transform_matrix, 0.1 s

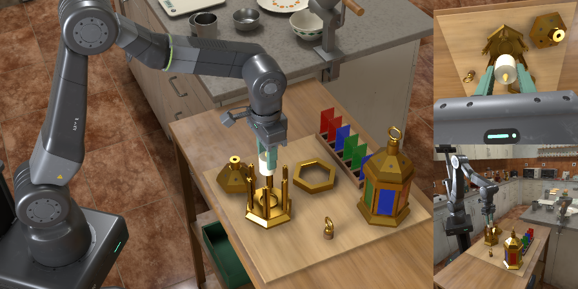R 507 245 1006, 0 0 -100, -67 74 0, 37. Base. Camera 811 -728 1976, -30 68 -67, 94 33 -8
matrix: -0.744 -0.669 -0.002 0.507 -0.669 0.744 0.001 0.245 0.001 0.002 -1.000 1.006; gripper: 0.037
base: 0.000 0.000 0.000

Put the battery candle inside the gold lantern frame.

matrix: -0.744 -0.669 -0.002 0.507 -0.669 0.744 0.001 0.245 0.001 0.002 -1.000 1.000; gripper: 0.035
